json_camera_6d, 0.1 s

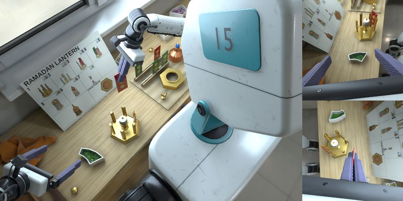R -126 -92 875, -33 66 67, -58 -71 41, 2. L -314 194 738, 25 -16 96, 93 32 -19, 128. Base. Camera 978, 0 -51 -86
{"right": {"position": [-0.126, -0.092, 0.875], "rotation": [-0.745, 0.252, -0.618, -0.578, -0.705, 0.410], "gripper": 0.002}, "left": {"position": [-0.314, 0.194, 0.738], "rotation": [0.277, -0.934, -0.226, 0.929, 0.320, -0.186], "gripper": 0.128}, "base": [0.000, 0.000, 0.000]}

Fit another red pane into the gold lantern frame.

{"right": {"position": [-0.145, -0.053, 0.854], "rotation": [-0.765, 0.223, -0.604, -0.546, -0.722, 0.425], "gripper": 0.000}, "left": {"position": [-0.314, 0.194, 0.738], "rotation": [0.276, -0.934, -0.227, 0.929, 0.320, -0.186], "gripper": 0.128}, "base": [0.000, 0.000, 0.000]}
